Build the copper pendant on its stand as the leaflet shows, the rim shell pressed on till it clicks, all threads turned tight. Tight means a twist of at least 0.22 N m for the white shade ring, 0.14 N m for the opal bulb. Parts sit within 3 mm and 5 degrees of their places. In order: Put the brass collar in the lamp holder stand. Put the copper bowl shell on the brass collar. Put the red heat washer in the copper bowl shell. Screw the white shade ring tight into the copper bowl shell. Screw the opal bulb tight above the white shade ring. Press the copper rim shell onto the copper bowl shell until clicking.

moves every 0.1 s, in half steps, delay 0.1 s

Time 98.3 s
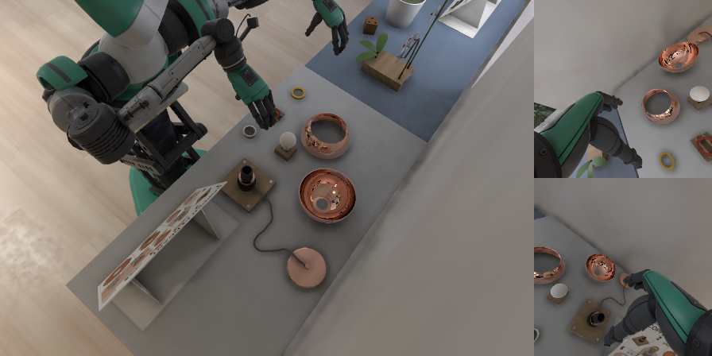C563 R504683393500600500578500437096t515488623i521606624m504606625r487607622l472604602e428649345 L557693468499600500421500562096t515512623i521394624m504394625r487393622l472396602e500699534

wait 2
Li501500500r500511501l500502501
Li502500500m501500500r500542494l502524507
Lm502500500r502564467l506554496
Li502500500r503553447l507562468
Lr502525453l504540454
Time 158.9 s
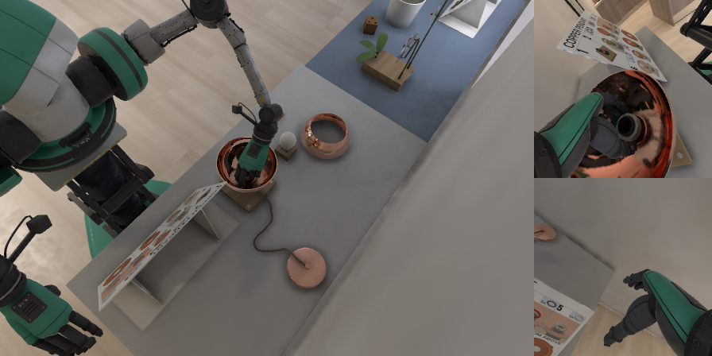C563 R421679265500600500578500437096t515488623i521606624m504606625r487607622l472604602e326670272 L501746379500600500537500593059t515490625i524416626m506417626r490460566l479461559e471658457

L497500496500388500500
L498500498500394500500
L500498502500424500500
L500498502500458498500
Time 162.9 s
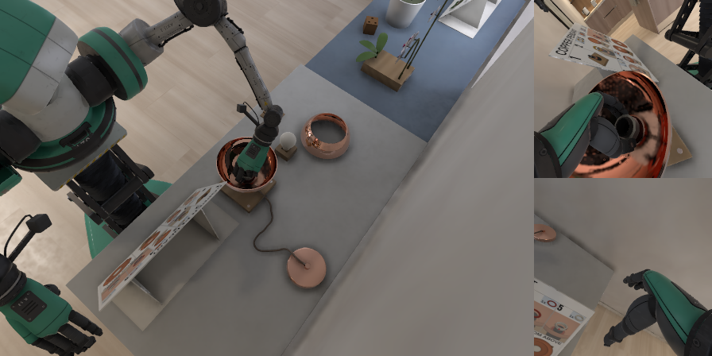C563 R421679265500600500578500437096t515488623i521606624m504606625r487607622l472604602e326670272 L500746379500600500565500576044t516484624i524427625m506425625r490458556l478458551e471648444

L506500499500614498500e531550435
L504500497500614500500t497478496i499511498m500512497e525546432
L504500497500614500500
L504500497500614500500e509526438
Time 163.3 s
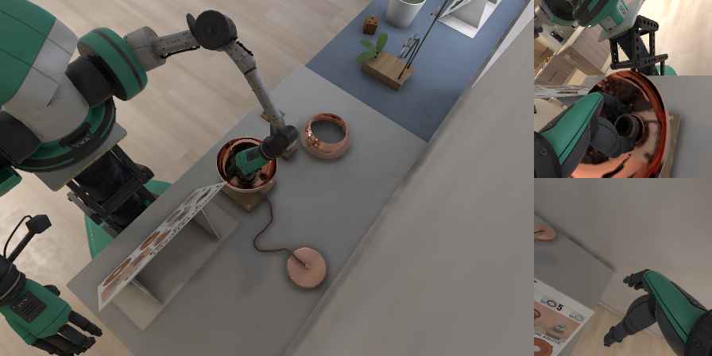C563 R421679265500600500578500437096t515488623i521606624m504606625r487607622l472604602e326670272 L501746380500600500600500509044t516483624i524426625m506424625r490457556l478458551e477659434

L502500498500614498500
L502500498500608498500
L499500496502576500500
L499500496
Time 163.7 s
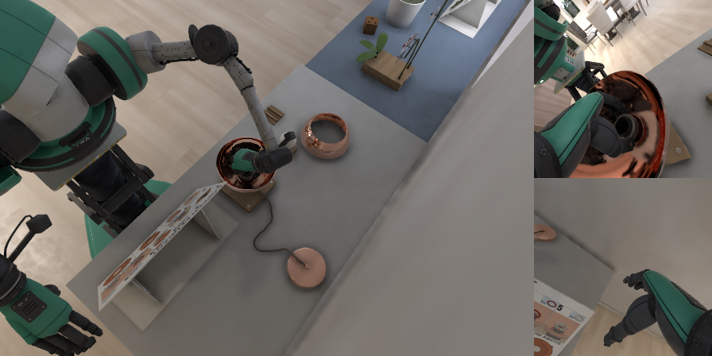C563 R421679265500600500578500437096t515488623i521606624m504606625r487607622l472604602e326670272 L501746380500600499579500439044t515483624i525426625m506424625r490457556l478458551e478661423

hold
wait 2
Lt499488498i499506499m500507498
Lt500499500i500501500m500501500
Lt500501500i500499500m500499500
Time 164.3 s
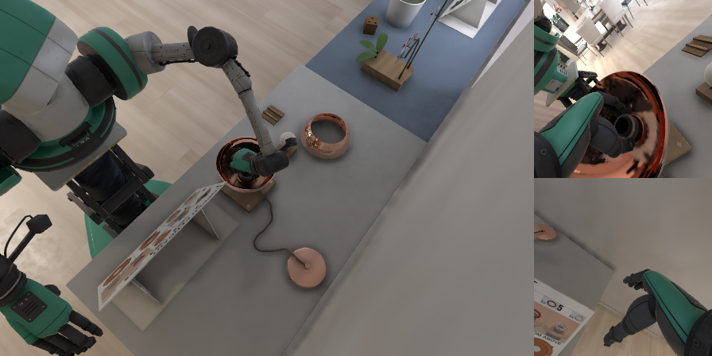C563 R421679265500600500578500437096t515488623i521606624m504606625r487607622l472604602e326670272 L501746380499600500575500434046t515484624i525425625m507423626r490457556l478458551e478661421

L500500498500498498500t500502500i500498500m500499500
L500500498t499502500i500498500m500498500
L500500498500490500500t499502500i500498500m500498500
L500500498500458500500t500505500i499493500m500494500r500501502l500501501
L500500500500420500500i499492500r500502506l501502505e508514539
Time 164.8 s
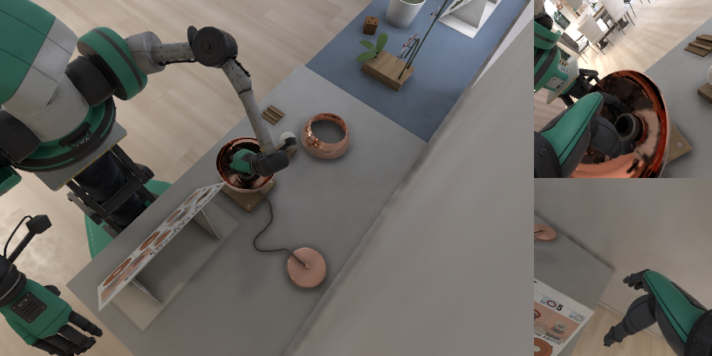C563 R421679265500600500578500437096t515488623i521606624m504606625r487607622l472604602e325670272 L501746379500600500578500437051t514487624i525422626m507420626r490457556l478458551e478661421

L502498502500396500500i498494500m500497500r500501504l500501504
L500498502500388502500t500501500i499499500r500503505l500501503
L500496500500386502500r500502504l500500502
L500498500500386500500
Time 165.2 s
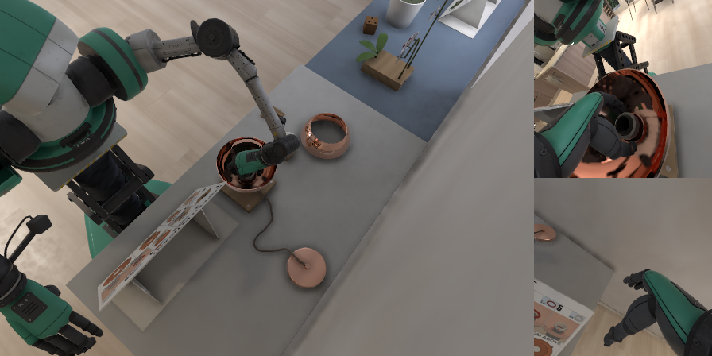C563 R421679265500600500578500437096t515488623i521606624m504606625r487607622l472604602e326670272 L501747379500600501600500502060t515490624i523415626m507416626r490460561l478460555e479662430

L500498500498386500500
L500498502498388500500r500500502l500500502e472492605
L498498500498388500500
L498498500500386500500r500499501
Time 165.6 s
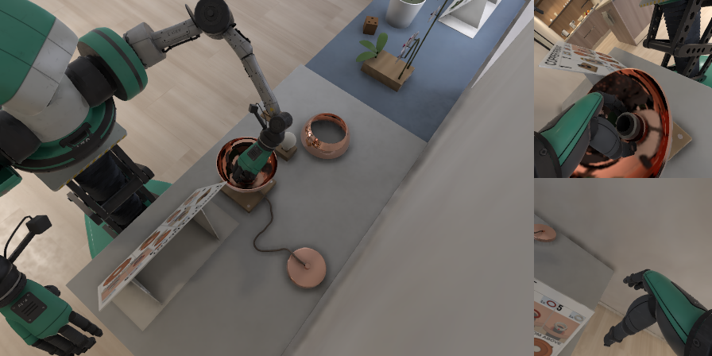C563 R421680265500600500578500437096t515488623i521606624m504606625r487607622l472604602e326670272 L501747379500600501570500572059t515490624i523416626m507416626r490461565l478460557e475660448

L498496498498386500500r500499501l501500501
L497498496498388500500
L495500497500388500500
L498500498500394500500l500501501
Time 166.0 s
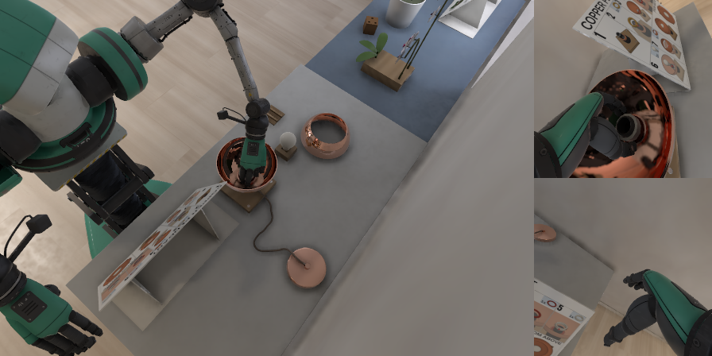C563 R421679265500600500578500437096t515488623i521606624m504606625r487607622l472604602e326670272 L501747379499600500499500600059t515490624i523416626m507416626r490460566l479460559e467653461

L500498502500422498500
L500500502502456498500
L500500502502476500500
L500502502502480500500
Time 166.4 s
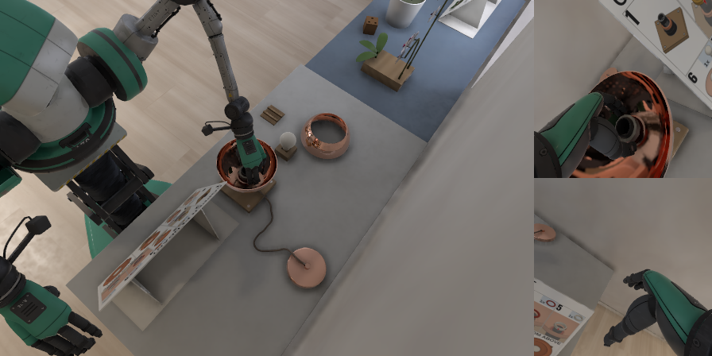C563 R421680264500600500578500437096t515488623i521606624m504606625r487607622l472604602e326670272 L501746379500600500453500588059t515490624i523416626m507416626r490460566l479461559e461636449

L500500502500480500500
L500500498500480500500
L500498498500480500500e496492488
L498500500500480500500
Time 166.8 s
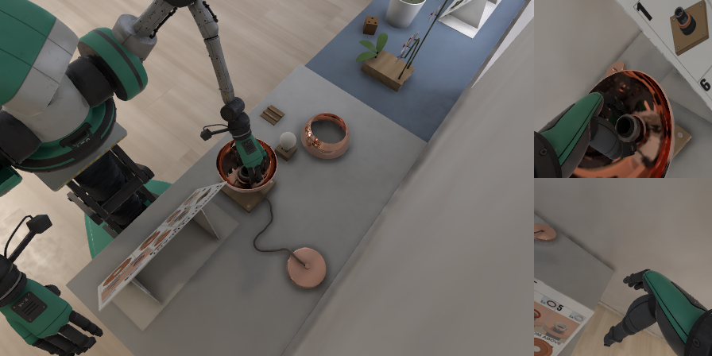C563 R421679265500600500578500437096t515488623i521606624m504606625r487607622l472604602e326670272 L501746379500600500441500581059t515490624i523416626m507416626r490460566l479461559e459632443

L498500502500480500500e500500502
L500500502502480500500e500500498
L500500500500472500500
L500500498500440500500e505504495
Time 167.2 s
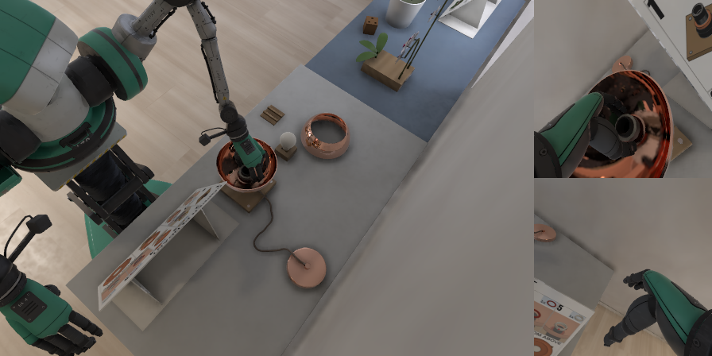C563 R421679265500600500578500437096t515488623i521606624m504606625r487607622l472604602e326670272 L501746379500600500430500572059t515490624i523416626m507416626r490460566l479461559e459632442

L500500498500408500500t500497500i500503500m500504500e523524503
L498500500502392502500t500491500i500508500m500509500e544550510
L496500503502398502500t500488500i500512500m500512500e553564507
L498500502502434500500t500497500i500501500m500502499
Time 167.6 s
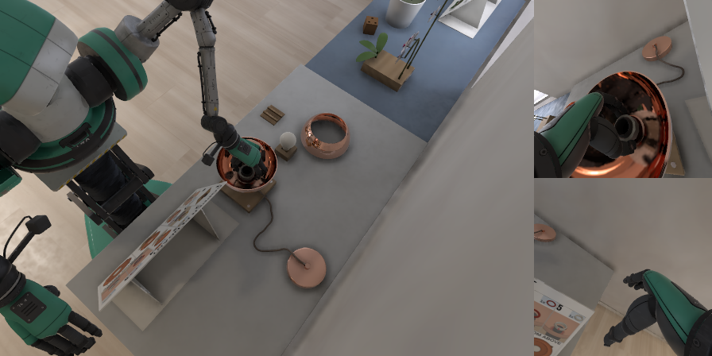C563 R421679265500600500578500437096t515488623i521606624m504606625r487607622l472604602e326670272 L501746379500600500402500519049t515486624i523421626m507422626r490460566l479461559e463636443

L500500500500474500500t501491499i500502499m499504498r500500498l500499499
Lt502483497i499505499m499508497r500500497l501500497
Lt502479496i499508498m499510497
L500498502500502500500t502478496i499511499m500513497r500500497l501499497
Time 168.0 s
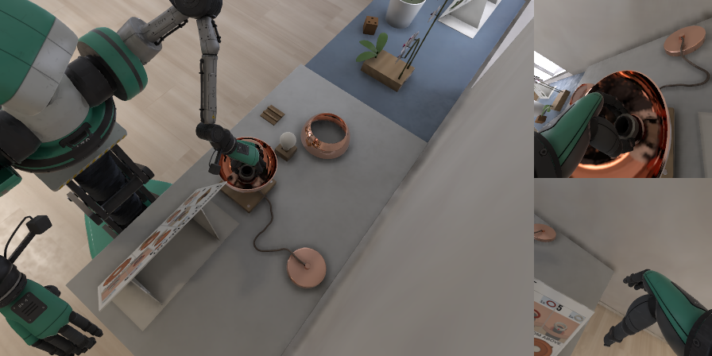C563 R421680265500600500578500437096t515488623i521606624m504606625r487607622l472604602e326670272 L501746379500600500400500500045t515483624i523423625m506422625r490460564l479461558e467642442

L502498502500512500500m500514497r500500497l501500497
L502498502500546500500e489498536
L500498500500582498500t500478495m499512497r500500497l500500498
L500500500498606498500e474494562
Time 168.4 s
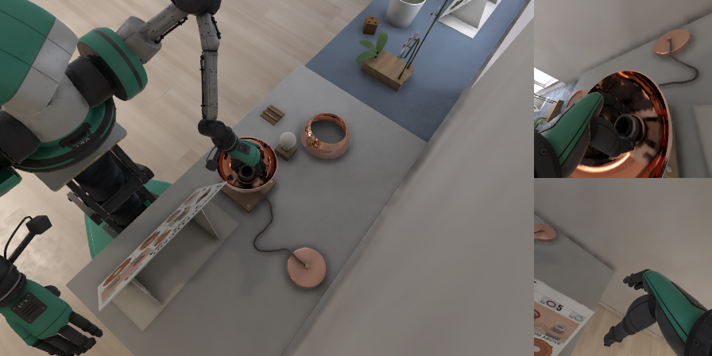C563 R421679264500600500578500437096t515488623i521606624m504606625r487607622l472604602e326670272 L501746379499600500402499519044t516483625i523425626m507424625r490460561l479461554e466641445

L500500502498612500500r500499497l500500498
L502500502500614500500
L504500499500614498500t499478495l500499498
L504498497498614498500r499499498e502480439
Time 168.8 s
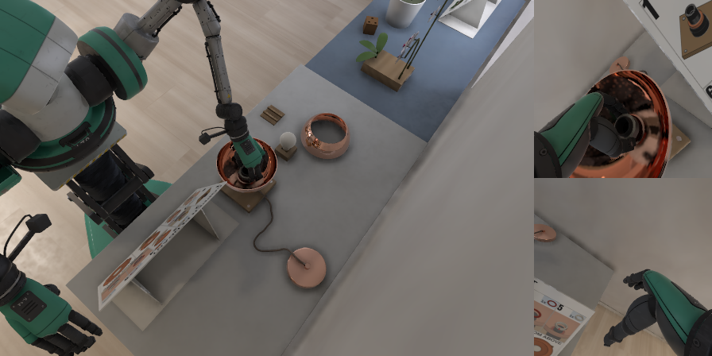C563 R421679265500600500578500437096t515488623i521606624m504606625r487607622l472604602e325670272 L500746379500600500442499582044t516483624i523425626m506424625r491459558l479461552e461637451

L504498497498614500500e523520477
L502498500498614500500t498476495i500507498m501509497l500499499e540552511
L502498500498614500500r500498499e549572521
L504498499500612500500e553582517
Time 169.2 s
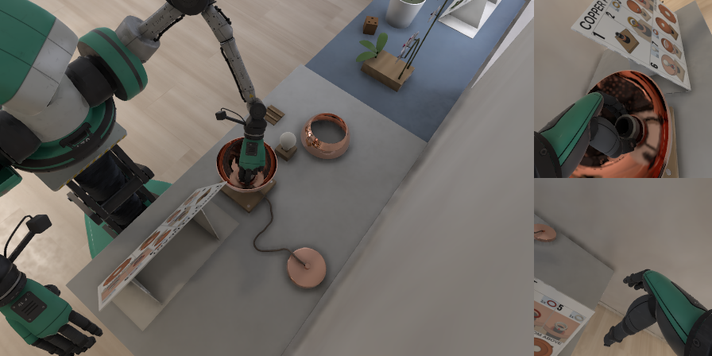C563 R421679265500600500578500437096t515488623i521606624m504606625r487607622l472604602e326670272 L500747379500600499517501599044t516484624i524426625m506425625r490459556l478459551e464639444

L504498501500612500500
L504498499500612498500e543564460
L504498497500614500500e536556442
L504500497500614500500e529550435
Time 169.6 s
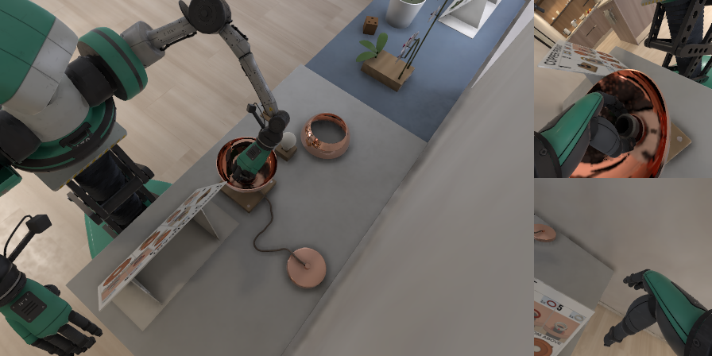C563 R421680265500600500578500437096t515488623i521606624m504606625r487607622l472604602e326670272 L500747380500600500581500559044t516483624i524425625m507423625r490457556l478459551e474652442

L502500498498614500500e523542432
L502500498498612500500t497479495i498510498m499513497
L500500498500612500500e507522438
L500500498500614498500e505516447
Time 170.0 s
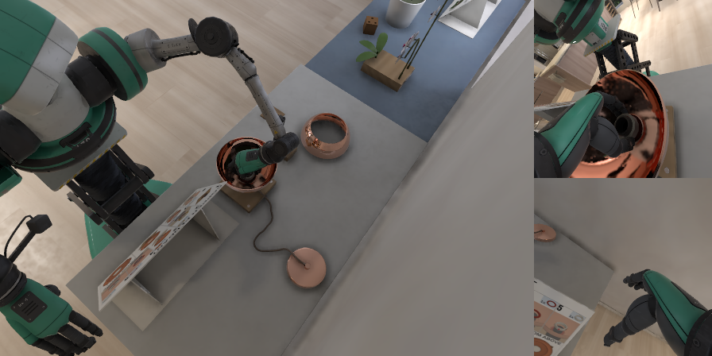C563 R421679265500600500578500437096t515488623i521606624m504606625r487607622l472604602e326670272 L501747380500600499599500486044t514482624i524424625m507423625r490457556l478459551e478660430

L499500496500604500500
L499500496502568500500
Lt500479496i499509499
hold
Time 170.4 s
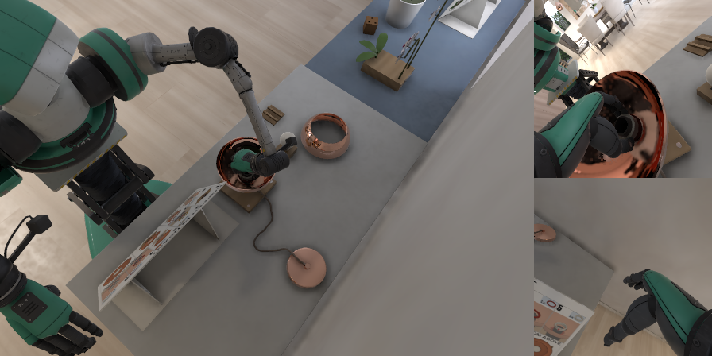C563 R421679265500600500578500437096t515488623i521606624m504606625r487607622l472604602e326670272 L501747380500600500575500434044t514483624i524424625m507423625r490457556l478459551e478662422

hold
L498500498t500485497i500507499m500509498
Lt500496500i500502500m500503500
L498500498498498500500t500501500i500499500m500499500
Li499498500m500499500
L500500498500498500500t499501500i499498500m500498500
L500500498500490500500t499502500i500498500m500498500
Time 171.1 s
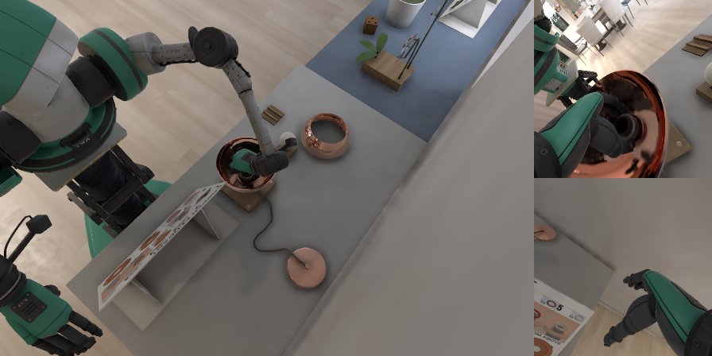C563 R421679265500600500578500437096t515488623i521606624m504606625r487607622l472604602e326670272 L501747380500600500575500434048t514485624i524423625m507421626r490457556l478459551e478661422

L498500498500458500500t500506500i500494500m500494500r500501502l500501501
L500498500500420500500i500494500r500502504l500501503
L502498502500396500500t501503500m499497500r500503505l501502507e508512555
L502498502500388500500i500499500r500501506
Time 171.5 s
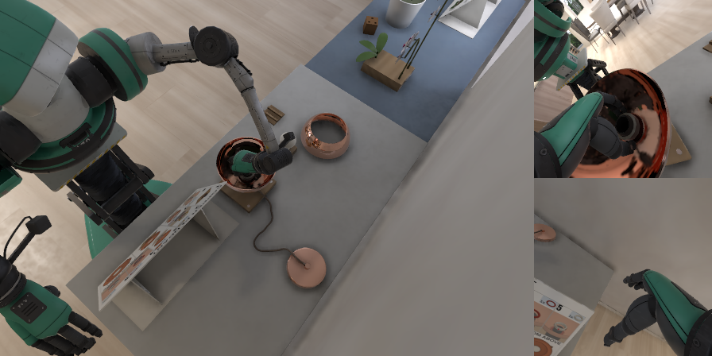C563 R421680264500600500578500437096t515488623i521606624m504606625r487607622l472604602e326670272 L501747379500600500590500456057t514489624i524417625m507416626r490458558l478459552e479662424

L500498502500386502500t501500500m500501500l500500503
L498498500500386502500r500499503l500500502
L500498500498388500500r500500502l500500502
L500498500498388500500r500500502e472494605
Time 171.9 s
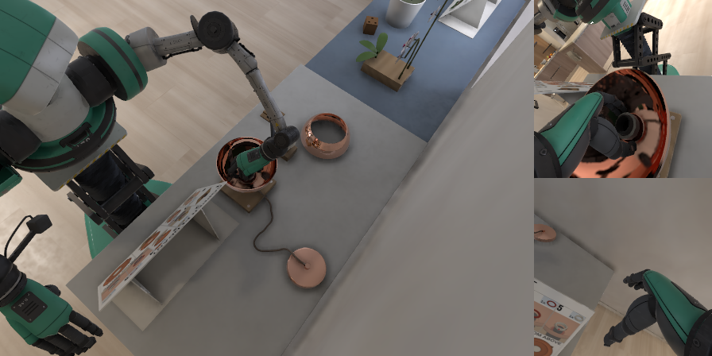C563 R421679265500600500578500437096t515488623i521606624m504606625r487607622l472604602e326670272 L501747379500600501595500531059t515490624i524416625m506416626r490459563l478460557e478662439

L500498500498386500500
L498498500500386500500r500501501
L498496498500388500500
L495498497500388500500
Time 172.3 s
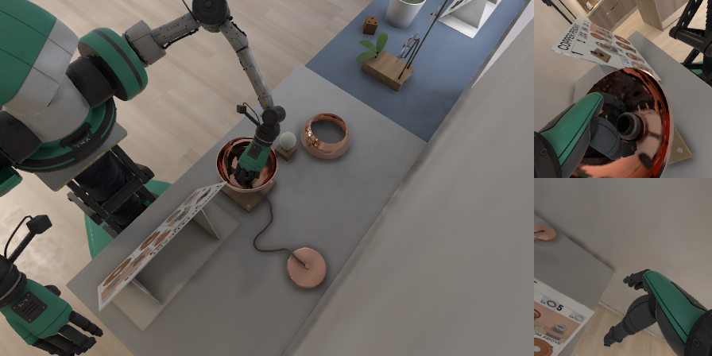C563 R421679265500600500578500437096t515488623i521606624m504606625r487607622l472604602e326670272 L501747379500600501546499589059t515490624i524416625m507416626r490459565l478461559e472660458

L495500497500388500500
L498500498500394498500
L500498502500422498500
L500500502500456498500
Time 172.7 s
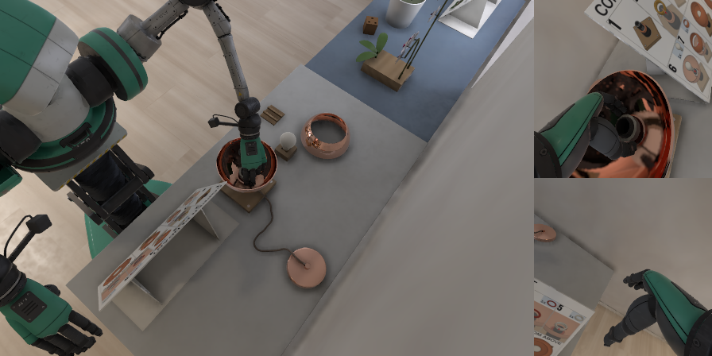C563 R421679265500600500578500437096t515488623i521606624m504606625r487607622l472604602e326670272 L501747379499600500464500593059t515490624i524416625m507416626r490460566l478461559e462638451

L500502502500476500500
L500502502502480500500
L500500502502480500500
L500498498500480498500
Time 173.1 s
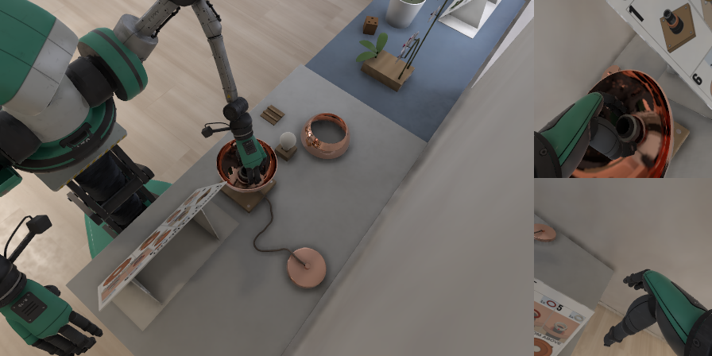C563 R421679265500600500578500437096t515488623i521606624m504606625r487607622l472604602e326670272 L501747379499600500448500586059t515490624i524416625m507416626r490460566l478461559e460634446

L500498498500480498500e497492490
L498500500500482500500
L498502502502480502500e500500502
L500502502500480502500
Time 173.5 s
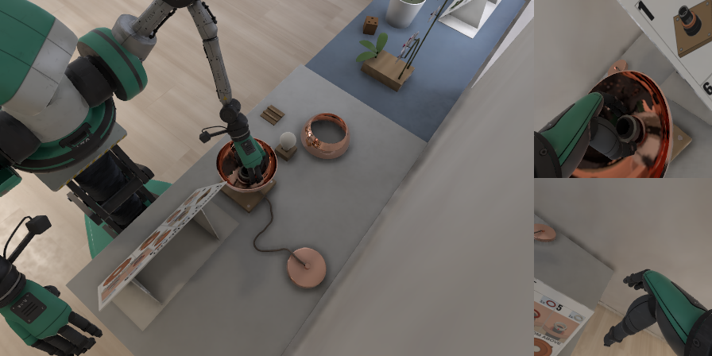C563 R421679264500600500578500437096t515488623i521606624m504606625r487607622l472604602e326670272 L501746379500600499438501578059t515490624i524416625m507416626r490460566l478461559e459632442

L500500500500476500500e500500498
L500498498500448500500e503500494
L500498498500414500500t500497500i500502500m500503500e518516497
L498500500500394500500t500492500i500508500m500508500e540544509
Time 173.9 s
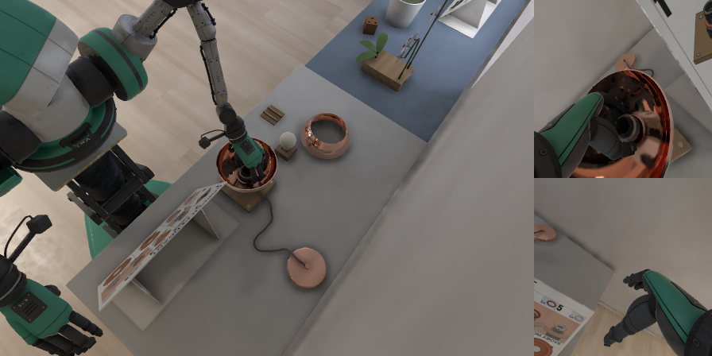C563 R421679265500600500578500437096t515488623i521606624m504606625r487607622l472604602e326670272 L501747379500600499422501563059t515490624i524416625m507416626r490460566l478461559e459632441

L498500502502392500500t500488500i500512500m500512500e554566509
L498500502502426502500t500495500i500502500m500502499
Lt501490498i499502499m499503498r500499498l500500498
Lt502482497i499505499m499507497r500500497l501500497
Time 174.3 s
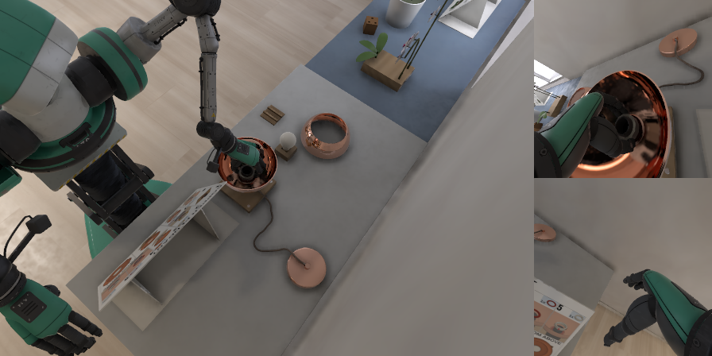C563 R421680265500600500578500437096t515488623i521606624m504606625r487607622l472604602e326670272 L501747379500600500400500502046t515485625i524424626m507423626r490460566l478461559e467641442

Lt502480496i499508499m499509498
Lt502479496i499510499m500512498r500500497l501499497
L502500502500506500500t501479496i499511499r500500497
L502500502500538500500m500513497l500500498e493500533
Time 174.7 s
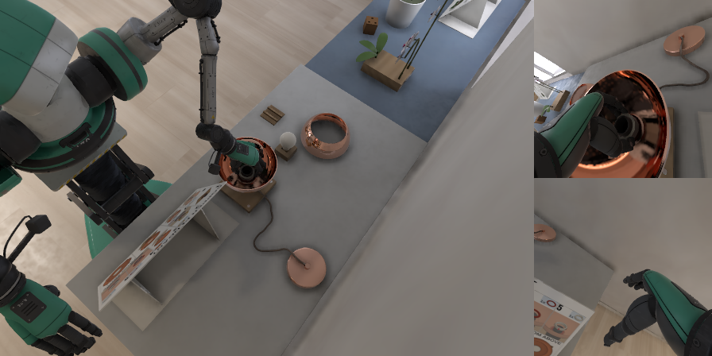C563 R421679265500600500578500437096t515488623i521606624m504606625r487607622l472604602e326670272 L501747379500600500400500500045t515482624i523424625m506422625r490460563l479461556e467641442

L502500502500576500500m500512497r500500497l500500498
L500500502500604500500t500477495i500509498m500511497l500500498e475498568
L500500502498612500500e471482540
L502500500498614500500r500499498l500499498
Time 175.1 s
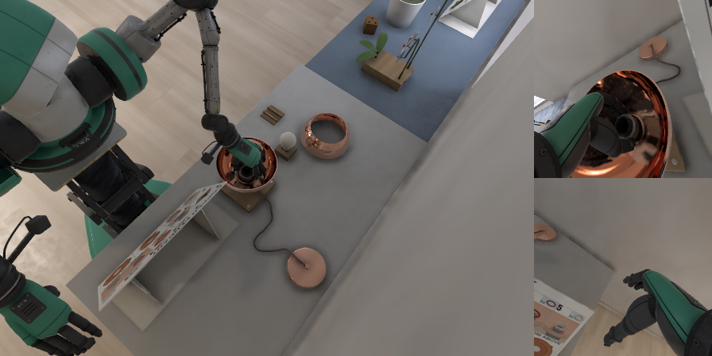C563 R421679265500600500578500437096t515488623i521606624m504606625r487607622l472604602e326670272 L501747379499600501409499542044t516483624i524425625m506424625r490460559l479460553e464642451

L502500500498614498500
L504500499498614498500e499476436
L504498497498614498500t499477495i499508499m499510498r499499499l500499499e519510463
L502498500500616500500e536544499
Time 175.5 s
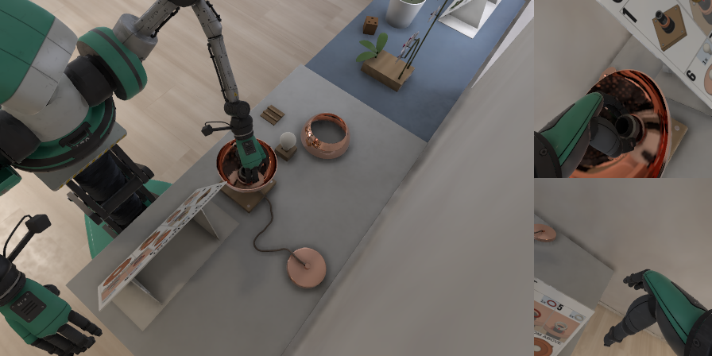C563 R421679265500600500578500437096t515488623i521606624m504606625r487607622l472604602e326670272 L501747379500600500464500593044t516484624i524426625m507425625r491459557l478459552e461635444

L502500500498616500500e549570521
L504500499500614500500t498476495i499507499m500508498r500498499e553580517
L504498501500612500500e550578495
L504500499500612500500e544570470
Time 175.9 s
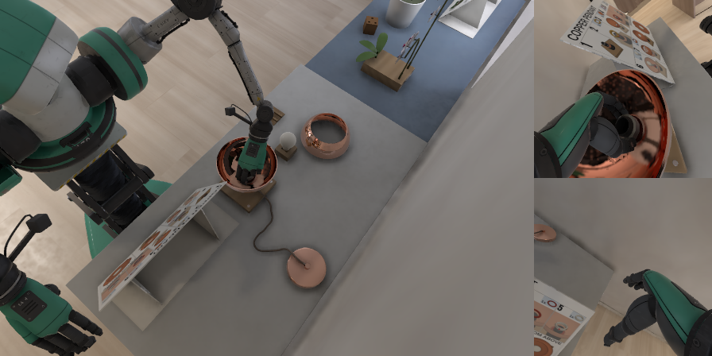C563 R421679265500600500578500437096t515488623i521606624m504606625r487607622l472604602e326670272 L500747379500600500541500591044t517484624i524426625m506425625r490458556l478458551e469645445

L504500499500614500500e539560446
L504500497500614500500e532552437
L504500497500614500500t497478495i499509498m500511497
L502500498498614500500e515532431
